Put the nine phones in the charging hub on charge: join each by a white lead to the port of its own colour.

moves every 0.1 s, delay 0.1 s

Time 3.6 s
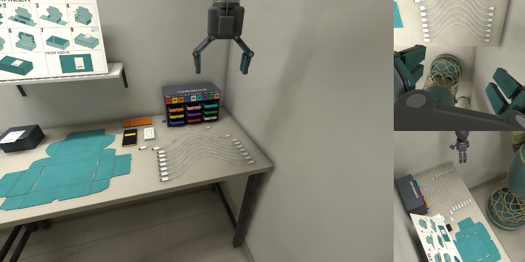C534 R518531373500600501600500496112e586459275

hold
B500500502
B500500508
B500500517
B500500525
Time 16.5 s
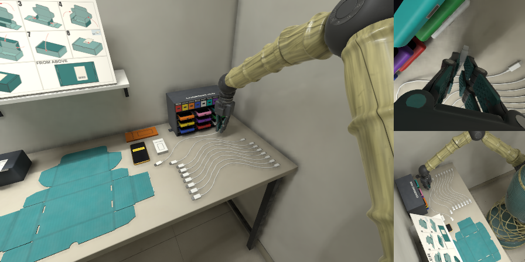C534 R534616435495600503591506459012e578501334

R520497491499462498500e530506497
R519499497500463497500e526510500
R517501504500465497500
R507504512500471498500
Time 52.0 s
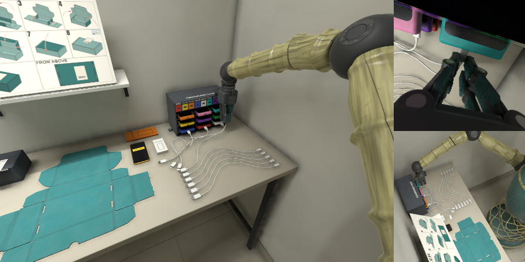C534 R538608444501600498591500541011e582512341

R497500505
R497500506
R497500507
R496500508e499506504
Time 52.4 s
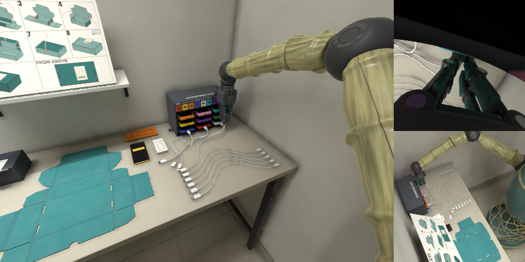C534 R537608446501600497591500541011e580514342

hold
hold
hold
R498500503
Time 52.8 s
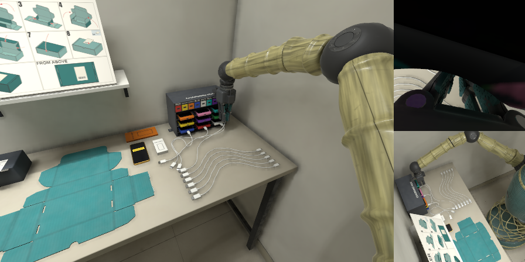C534 R537608447501600496591500541011e580515343

R499500502
R500500500
R500500499
hold
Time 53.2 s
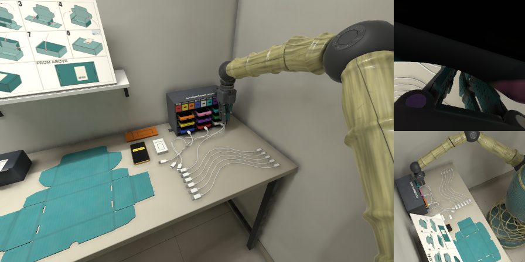C534 R537608446501600498591500541011e582514342

R500500499
hold
R501500499
hold
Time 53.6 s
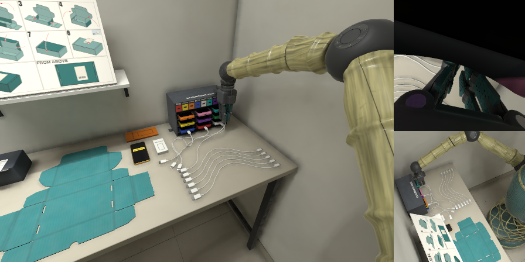C534 R537608446501600498591500541011e582514342

hold
hold
R500500500500500500510
hold
hold
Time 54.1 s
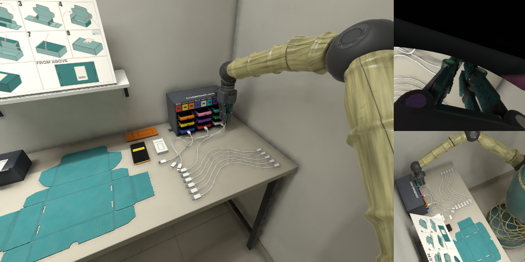C534 R538608446501600498591500541022e582514342

R498499500
R498497498
R501491495
R506485489
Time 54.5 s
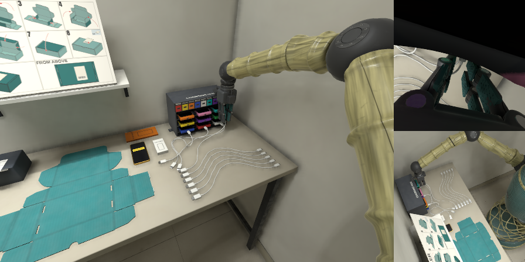C534 R538607445501600498591500541022e583513341

R512483476
R516487466500504500500
R520492465500516500500e522474474
R522498467500527500510e517475475
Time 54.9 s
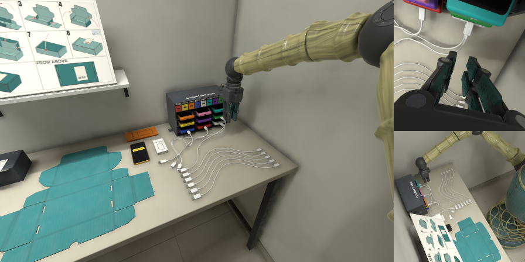C534 R544601433501600499595500531022e591502331

R523502470500534500500e511476476
R522503472500537500500e505477478
R521504473499538500500e500477479
R521504475499538500500e496478481
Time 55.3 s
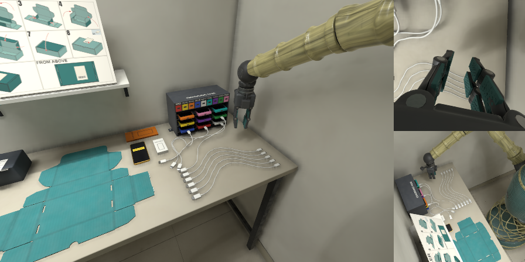C534 R555603418499600499595500470032e594491320

R522505476500538499500e495479481
R522507475500538499500
R521509474500537499500
R519513476500535499500
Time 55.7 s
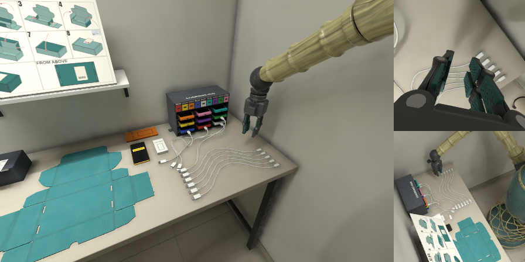C534 R564606409500600500569500427032e590482312

R515520482500529499500
R510524489500521500500
R505525495499511500500e496507509
R501519499e499508510
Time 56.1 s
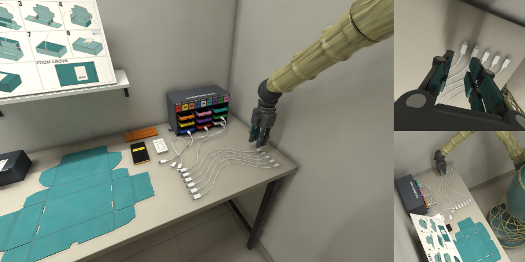C534 R569617403500600500541500409032e586481313

R500510500e499504506
R499502500e499501501
hold
hold
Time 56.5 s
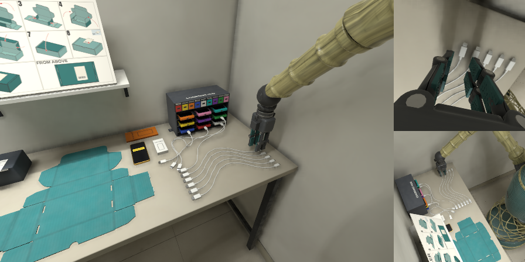C534 R569618403500600500541500409032e586482314

R499504501500500500487
R498508501
R499510501
R500510500
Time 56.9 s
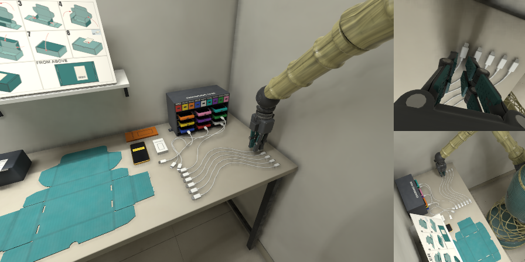C534 R568621403500600500541500409019e585483316

R500509500
R500508500
R499505500
hold
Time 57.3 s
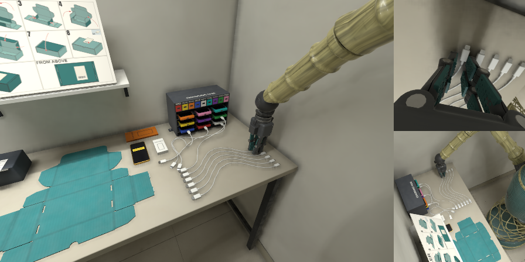C534 R568625404500600500541500409019e585485318

hold
R500500500501500500481
hold
hold
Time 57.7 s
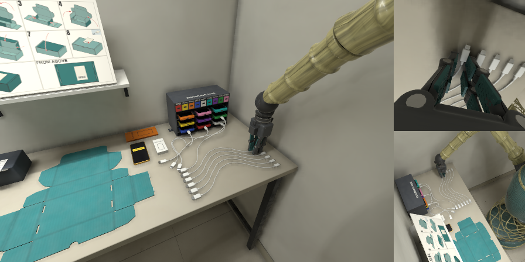C534 R568625404500600500541501409012e585485318

hold
hold
hold
R496490501500499500500
R491481502500496500500e501494494
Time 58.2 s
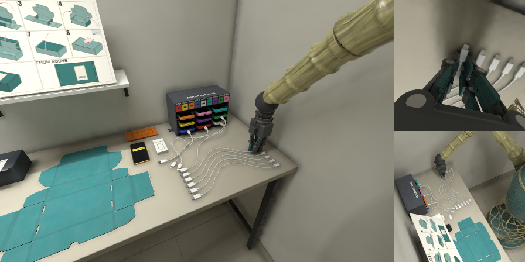C534 R567624404500600500542501409011e584484317

R485476505500488499500e503495494
R479476508500480500500
R473477510499471500500
R467479511499465500500
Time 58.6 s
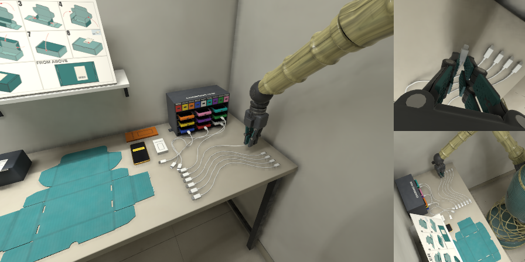C534 R559613407500600500567500426011e586483315

R465482512500463500500
R466485513500462501500e509512509
R466488513500461501500e509515513
R465492513500461501500e504516515
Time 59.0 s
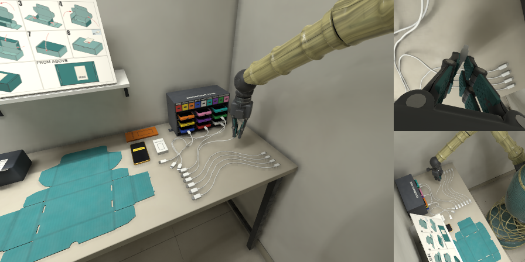C534 R543606413500600500597499475011e588488320

R462496514500462501500e499518518
R462499515500464501500e495520520
R466502518500469500500e491520521
R472503520501476500500
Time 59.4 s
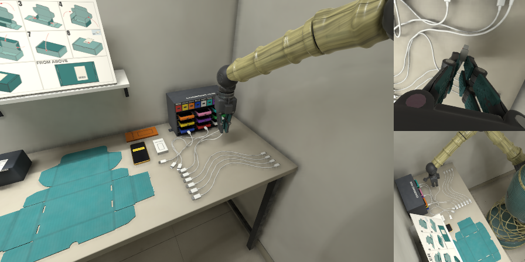C534 R528605420501600499596500529011e586496328

R478504521501486501500
R484505522
R489505521500499500500
R491505518
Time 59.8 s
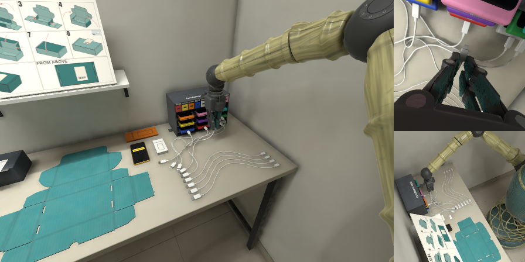C534 R520608429500600499591500541011e579504336

R495502510501500500500
hold
hold
R500499500
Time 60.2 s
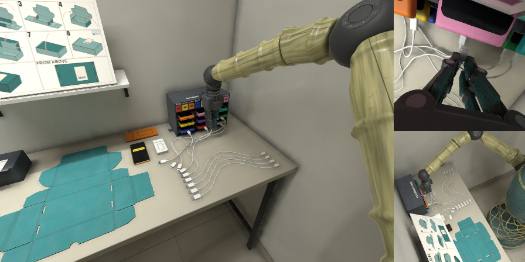C534 R519608432500600500591500541011e577505337

hold
R499500500
R496500501
R493500503
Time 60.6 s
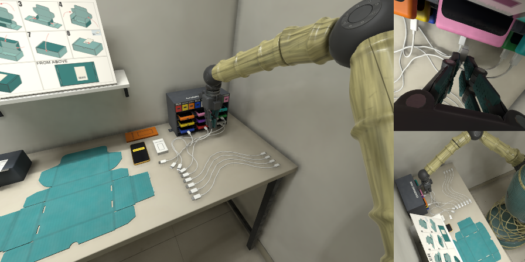C534 R518608432500600500591500541011e577506338

R494500504
R497500504
hold
R499500501
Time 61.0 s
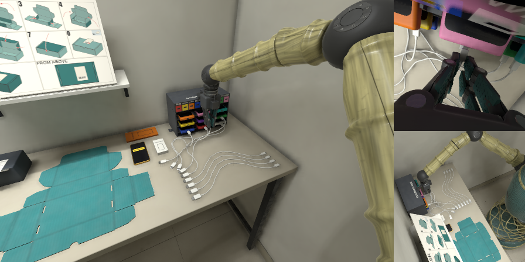C534 R517608434500600500591500541011e575507339

R499500500
hold
hold
R499500502
R497500504
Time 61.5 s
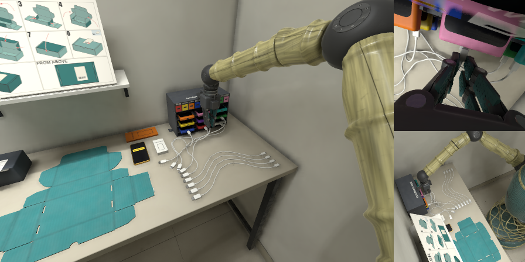C534 R516608434500600500591500541011e575507339

R497500505
R497499505
R497499507
R496500507
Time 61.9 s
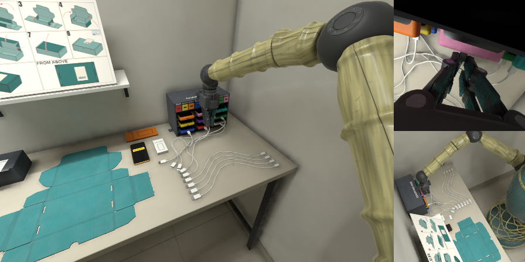C534 R515608436500600499591500541011e573508340

R497500505
hold
R498500505
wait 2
R498500503e504502500
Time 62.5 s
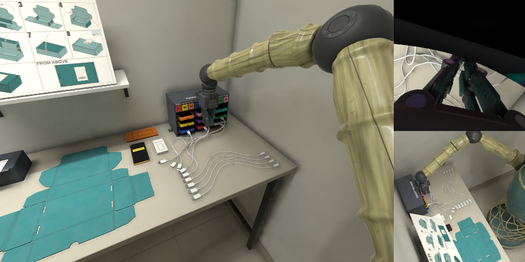C534 R515608437501600499591500541011e572509341

R499500502
R500500501
R500500499
hold
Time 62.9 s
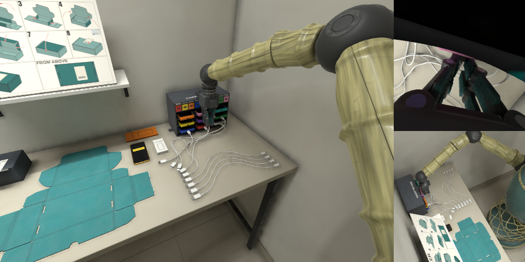C534 R515608436500600500591500541011e574508340

R501499499
hold
hold
hold
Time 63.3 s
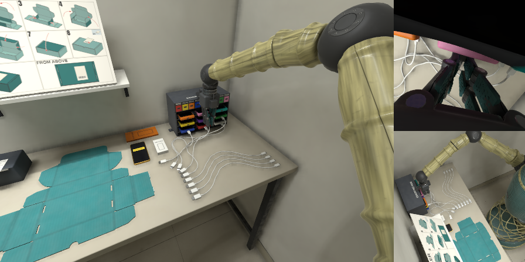C534 R516608436500600500591500541011e574508340

hold
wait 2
R498499500
hold
R499499500
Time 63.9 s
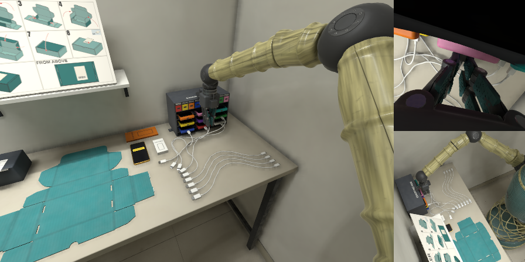C534 R515608436500600500591500541011e574508340

hold
hold
R500499500500500500510
hold
hold
